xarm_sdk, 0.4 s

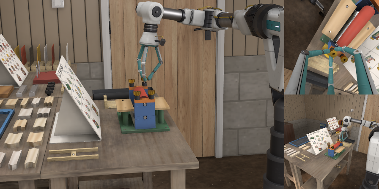R 472 -408 164, 12 1 -99, 99 7 12, 20, tips 0 -12 197, 18 7 199, -17 6 198. Base. Camera 756 1594 588, -13 -96 -24, -99 14 -2
arm.set_servo_cartesian([472.4, -408.4, 163.8, 173.3, 0.1, 93.7])
arm.set_gripper_position(98)
arm.move_thumb(0.0, -11.9, 196.7)
arm.move_index(18.4, 7.2, 198.6)
arm.move_middle(-16.8, 5.8, 198.4)
base.move(0.0, 0.0, 0.0)

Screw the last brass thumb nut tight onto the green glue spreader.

arm.set_servo_cartesian([472.1, -409.6, 163.6, 173.3, 0.1, 93.7])
arm.set_gripper_position(123)
arm.move_thumb(0.0, -15.2, 196.8)
arm.move_index(21.1, 8.5, 198.8)
arm.move_middle(-19.4, 7.0, 198.3)
base.move(0.1, -0.2, 0.0)
